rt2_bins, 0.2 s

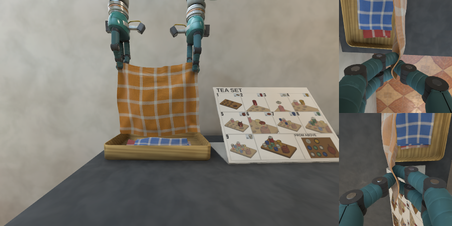R 590 -84 1119, 0 0 -100, 100 1 0, 0, tips 0 -8 147, 12 3 148, -12 2 147. L 587 164 1128, 0 0 -100, -100 -1 0, 0, tips 0 4 146, 12 -4 148, -12 -6 147. Base. Head 0 6. Camera 192 0 1003, 99 0 -10, 0 -100 0

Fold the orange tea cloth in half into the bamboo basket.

0 134 128 121 128 128 128 255 128 128 128 128 128 128 128 128 128 134 129 122 128 128 128 255 128 128 128 128 128 128 128 128 128 128 128 128 128 128
